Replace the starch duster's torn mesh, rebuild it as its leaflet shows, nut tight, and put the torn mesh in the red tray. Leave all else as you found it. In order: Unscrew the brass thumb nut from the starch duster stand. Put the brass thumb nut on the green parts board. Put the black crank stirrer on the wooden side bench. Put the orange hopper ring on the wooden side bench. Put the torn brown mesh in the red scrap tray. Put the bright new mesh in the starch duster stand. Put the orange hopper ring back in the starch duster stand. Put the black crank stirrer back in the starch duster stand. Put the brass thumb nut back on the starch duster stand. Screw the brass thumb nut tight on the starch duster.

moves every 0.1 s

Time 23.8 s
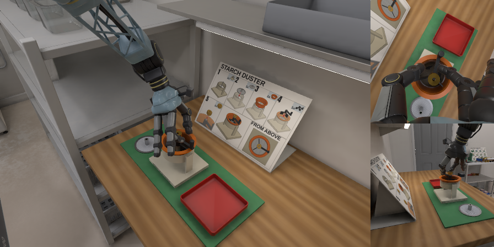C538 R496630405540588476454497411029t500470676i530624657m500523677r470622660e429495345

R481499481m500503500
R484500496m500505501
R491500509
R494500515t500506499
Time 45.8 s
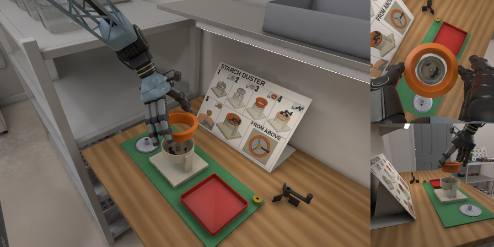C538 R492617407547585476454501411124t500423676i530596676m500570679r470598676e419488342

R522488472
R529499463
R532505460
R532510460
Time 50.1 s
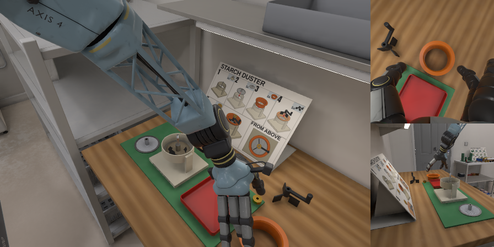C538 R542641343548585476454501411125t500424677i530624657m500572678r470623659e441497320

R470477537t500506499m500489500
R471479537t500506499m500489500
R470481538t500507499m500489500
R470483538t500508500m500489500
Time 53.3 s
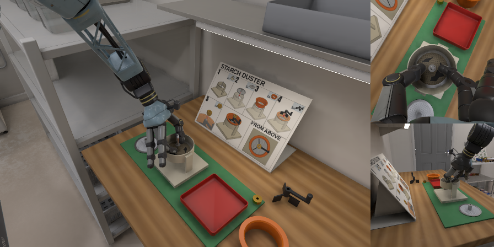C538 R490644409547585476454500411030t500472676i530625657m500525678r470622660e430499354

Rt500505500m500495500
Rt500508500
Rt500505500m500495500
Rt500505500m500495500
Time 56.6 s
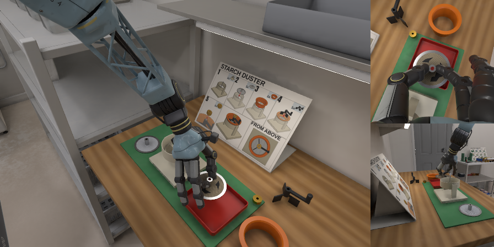C538 R517646368544585470443500418012t500482675i530596676m500516677r470595676e437497335

R510536485
R503533495
R499525500
R499516501t500506498m500490497
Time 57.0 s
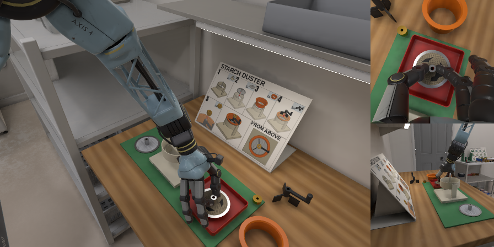C538 R519660364543585469442500418012t500482675i530594676m500516677r470595676e446504339

R499507500t500502499m500497499
Rt500499500m500500499
Rm500501500
Rt500499500
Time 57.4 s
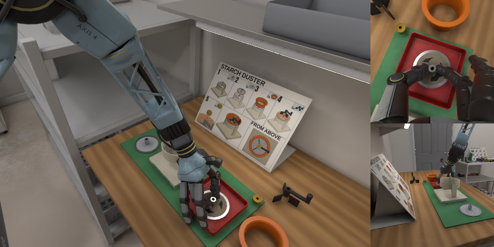C538 R519661364543585470442500418016t500479676i530594676m500518678r470595676e446505340

R500500500t500499500m500501500
Rt500497500m500503500
Rt500492500i500510495m500507500r500510495
Rt500493500i500517491r500519489
Ri500517490r500520488
Rt500498500i500516489r500518488
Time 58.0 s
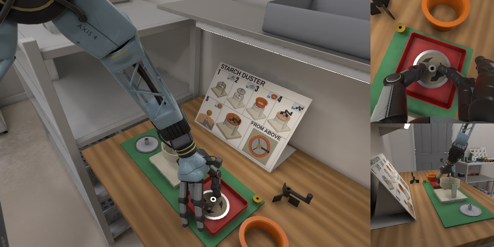C538 R519661364543585470442500418029t500473676i530609669m500525678r470611667e446505340

Ri500513490r500512491
Ri500510493r500508494
Ri500506495r500504496
Ri500503497r500502498
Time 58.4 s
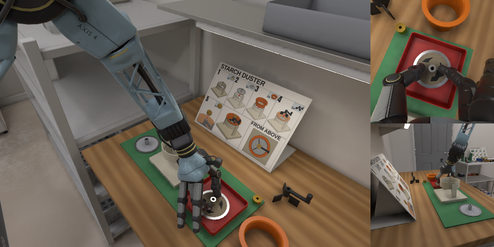C538 R519661364543585470442500418030t500472676i530624658m500525678r470624657e446505340

Ri500501499
Ri500503497r500503497
R500498500i500503497r500503497
R500486500i500505496
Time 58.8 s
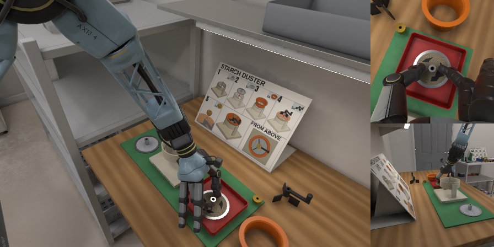C538 R519661364543585470442500418030t500472676i530620661m500525678r470620661e446505339

R499471501500499500500r500503497
R497458504500497500500i500505496r500503497
R493453508500495500500i500504497r500503497
R487454513500494500500i500501498r500506494
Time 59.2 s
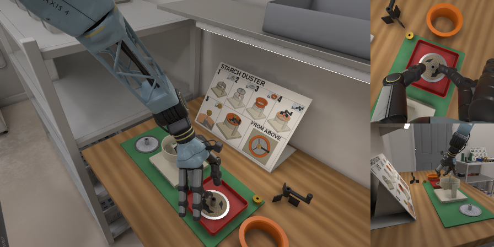C538 R518645366545585472446500416030t500472676i530624657m500525678r470618663e437496334

R481457520500493500500r500507494
R476464527499493500500i500501499
R473470532499494500500i500505496r500504497
R469477535500494500500i500505496r500503497
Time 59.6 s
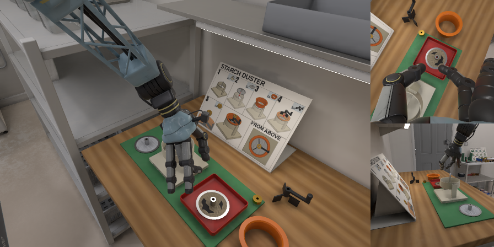C538 R508629377548585476455500411030t500472676i530622659m500525678r470623658e424487332

R467482536500493501500i500502498
R466488538500493501500
R467493539500493500500i500501499
R466497539500493500500
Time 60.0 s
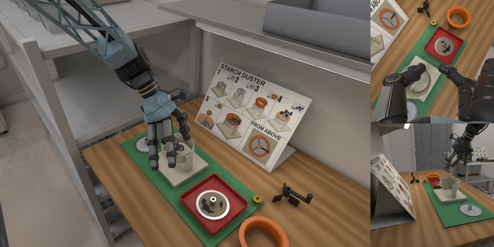C538 R494623393550585481464500407030t500472676i530622659m500525678r470625657e416485335

R465500539500494500500
R466504539500494501500
R466508540500493501500
R467512538500493500500
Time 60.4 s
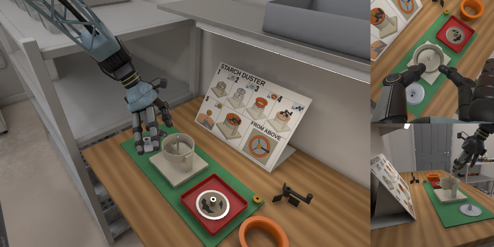C538 R479625410551585486473500404030t500472676i530623658m500525678r470625657e415486342

R467515537500493500500
R468519536500493500500
R469523534501493500500
R472530531501493500500
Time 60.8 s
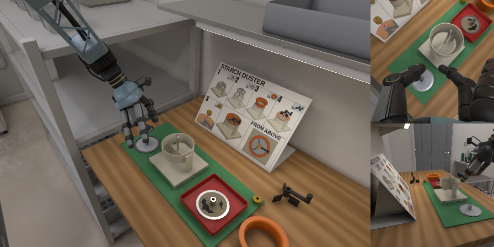C538 R465633426553585491483500401030t500472676i530623658m500525678r470625657e416491354

R475535528500494500500
R481539521500494501500e514523529
R487539514501494501500e514522524
R494531506501496500500
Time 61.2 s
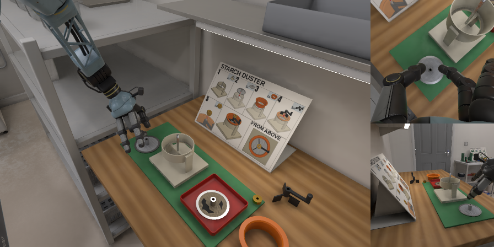C538 R457649436553585495492499400030t500472676i530623658m500525678r470625657e422500367

R498521502501498500500
R499510500
hold
R500499499500499500500
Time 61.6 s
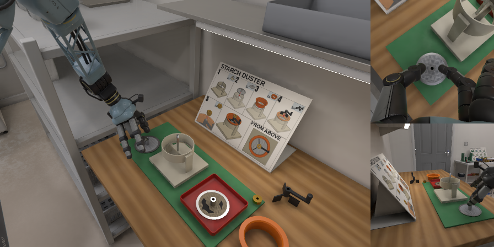C538 R456655436553585497494500400030t500472676i530623658m500525678r470625657e423503370

hold
R501501499
R500510499
R500518499
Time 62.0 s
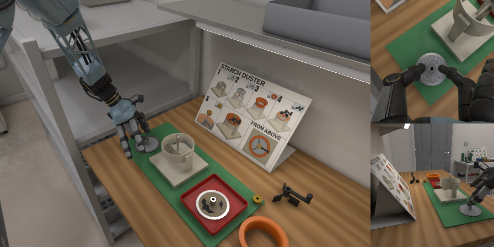C538 R456656436553585497494500400030t500472676i530623658m500525678r470625657e424504371

R500519500
R499513500
R499506500
hold
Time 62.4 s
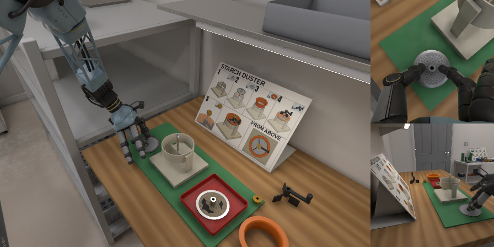C538 R456662436553585497494500400030t500472676i530623658m500525678r470625657e425508374

hold
R500500499t500501500i500501499m500499500
Rt500505500m500496500
Rt500508500m500492500
Rt500501500m500499500
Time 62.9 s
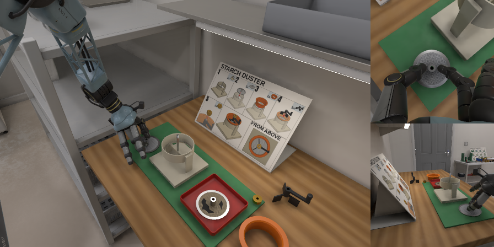C538 R456662436553585497494500400023t500476676i530623659m500522678r470625657e426508374

Rt500504499i500501499m500494498r500497503
Rt500502500i500502498m500498500r500500501
Rt500504500m500497500
Rt500504500m500498501
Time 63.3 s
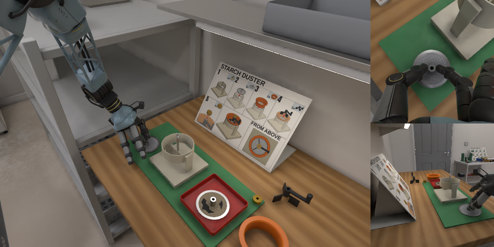C538 R456662436553585497494500400016t500479676i530622660m500518678r470624658e426508374

Rt500501499m500498499
Rt500504498i500499500m500493497r500498501
Rt500508497i500496504m500488495r500494505
Ri500493506r500491507
Rt500509497i500493505m500488496r500493505
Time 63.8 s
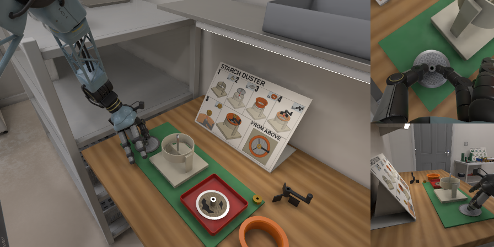C538 R456662436553585497494500400013t500480675i530617664m500516677r470615665e426508374

Ri500493505r500495504
Ri500493505
Ri500493504r500500499
hold
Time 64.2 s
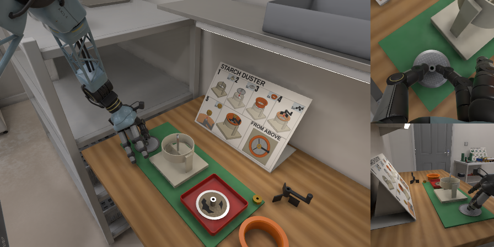C538 R456662436553585497494500400013t500480675i530608670m500516677r470608670e426508374

R501497500i500497502r500498501
R501484499500502500500i500495503r500493504
R503468498500504500500r500492505
R507456494500507500500i500498501r500494503
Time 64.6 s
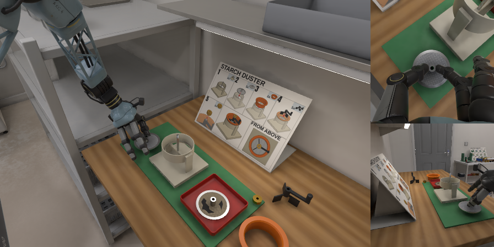C538 R457656436553585495492500400013t500480675i530602674m500516677r470602673e424504370

R512453490500508500500i500499500r500496502
R519454486500509500500
R523456483500509500500i500498501r500497501
R526459480500509500500i500496502
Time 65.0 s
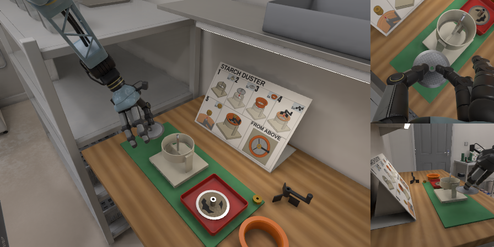C538 R464636430552585489479501402013t500480675i530601674m500516677r470598675e419494358

R528462478499510500500
R530465476499510500500r500498501
R533468475500509500500
R534474473500509500500
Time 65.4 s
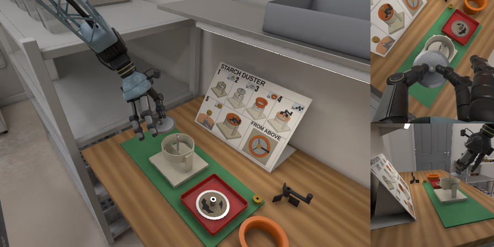C538 R477621420550585482466500406013t500480675i530597676m500516677r470595676e416488347

R534481473500508500500
R529495477499507500500
R522506483499506499500
R512514491500504499500
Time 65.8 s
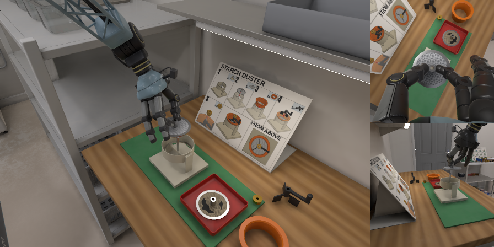C538 R489618409547585477456500410013t500481675i530597676m500516677r470595676e418488343

R505515497500502499500
R500510499
R499503500500501500500
hold
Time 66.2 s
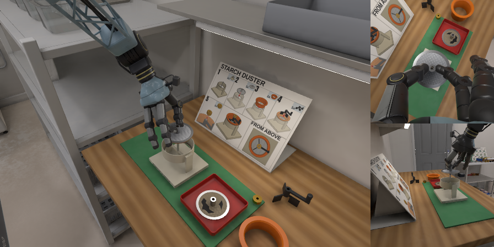C538 R490622409547585476454500411013t500481675i530597676m500516677r470595676e421490345

R500499500500500500500
hold
R500502500
R500503499
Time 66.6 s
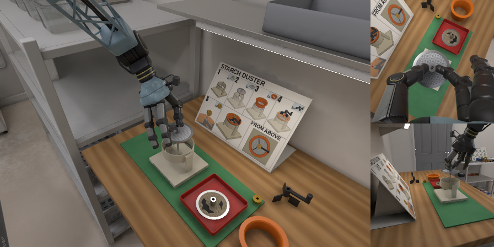C538 R490622409547585476454500411013t500481675i530597676m500516677r470595676e421490345

R500504499
R499504499
R499505499
R500505500
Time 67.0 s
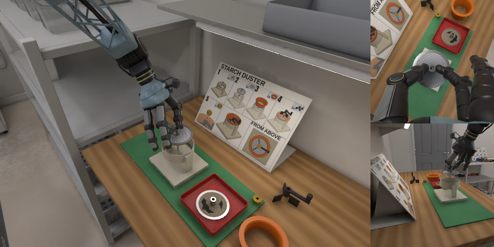C538 R490625408547585476454500411013t500481675i530597676m500516677r470595676e422490345

R501505501
R500504501
R500502500
hold
